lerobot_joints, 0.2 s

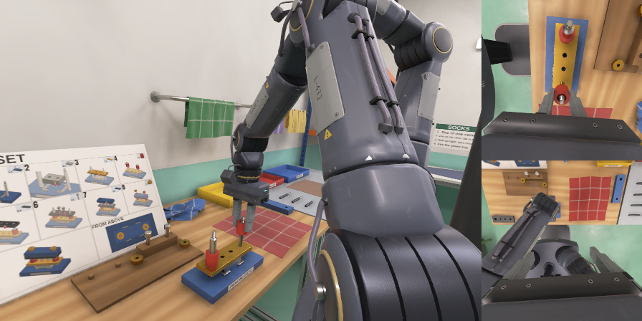R joints -26 1 20 79 -16 114 41, 283 -126 485, 0 0 -100, 0 -100 0, 110. L joints -60 51 -25 97 5 49 122, 378 -81 114, -1 0 -100, 100 -9 -1, 28. Torso joints 513. Base. Camera 87 443 406, 50 -84 -20, -84 -53 9
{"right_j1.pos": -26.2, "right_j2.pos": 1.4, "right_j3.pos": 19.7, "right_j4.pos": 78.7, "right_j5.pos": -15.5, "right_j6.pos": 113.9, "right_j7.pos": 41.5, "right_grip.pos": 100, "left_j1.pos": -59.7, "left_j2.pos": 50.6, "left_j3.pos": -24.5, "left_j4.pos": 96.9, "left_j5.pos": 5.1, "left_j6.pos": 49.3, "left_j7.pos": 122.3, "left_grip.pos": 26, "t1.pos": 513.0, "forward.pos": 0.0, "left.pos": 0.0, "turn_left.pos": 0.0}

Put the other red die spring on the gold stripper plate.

{"right_j1.pos": -26.2, "right_j2.pos": 1.4, "right_j3.pos": 19.7, "right_j4.pos": 78.7, "right_j5.pos": -15.5, "right_j6.pos": 113.9, "right_j7.pos": 41.4, "right_grip.pos": 100, "left_j1.pos": -59.5, "left_j2.pos": 51.2, "left_j3.pos": -24.3, "left_j4.pos": 97.1, "left_j5.pos": 5.3, "left_j6.pos": 48.5, "left_j7.pos": 122.2, "left_grip.pos": 0, "t1.pos": 513.0, "forward.pos": 0.0, "left.pos": 0.0, "turn_left.pos": 0.0}
